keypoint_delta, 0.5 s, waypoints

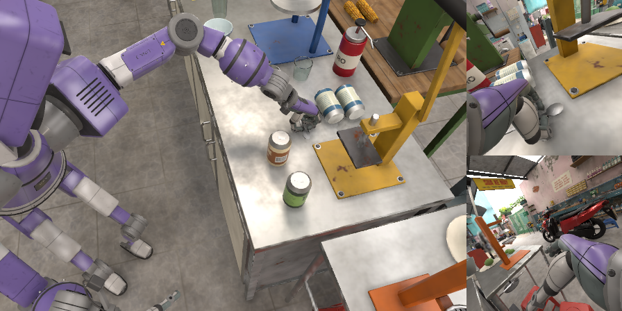R -91 729 80, 77 50 39, 52 -14 -84, 96, tips 15 -12 123, 21 106 124, 4 106 125, -13 107 122. L 237 879 673, 5 98 -20, -97 0 -25, 6, tips 17 -32 106, 18 -62 108, 6 -43 74, -10 -40 66. Camera 1694, 0 84 55, 100 0 0

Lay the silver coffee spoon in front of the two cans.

R500500500501500500500500500 L501502501505500502494500499t500496500i501509500m500500500r500500500
